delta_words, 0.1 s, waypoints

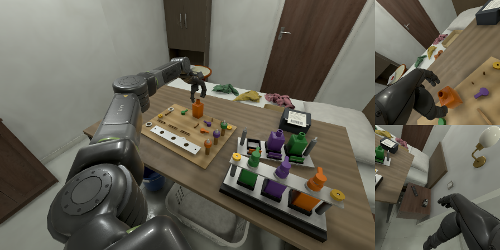R 483 206 -149, 0 100 0, 81 0 59, 96, tips 15 -12 123, 21 106 124, 4 106 125, -13 107 122, -28 104 102. L 44 416 760, 0 100 0, -69 -1 -72, 60, tips 15 -9 124, 23 -84 125, 6 -84 125, -10 -40 66, -22 -39 59. Base. Head 54 37. Camera 1397, -2 62 78, 100 3 0

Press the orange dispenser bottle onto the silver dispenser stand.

R right 0 tipaway 0t500500500 L left 1 down 32 tipaway 1 ccw 2 tipright 1 open 1t500500500i500500500m500500500r500499499l500500500 B500500500 E497500
